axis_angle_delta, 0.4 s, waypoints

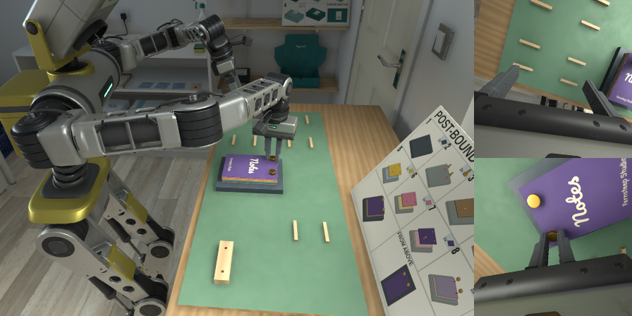R 527 -18 63, -1 0 -100, -94 35 1, 16. L 443 214 157, 34 0 -94, -2 -100 0, 110. Base. Camera 394 -793 615, 3 81 -58, 100 -5 -2

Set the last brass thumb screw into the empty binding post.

right position: 0.0 0.0 0.0; gripper: 2.8
left position: 0.0 0.0 0.0
base: 0.0 0.0 0.0
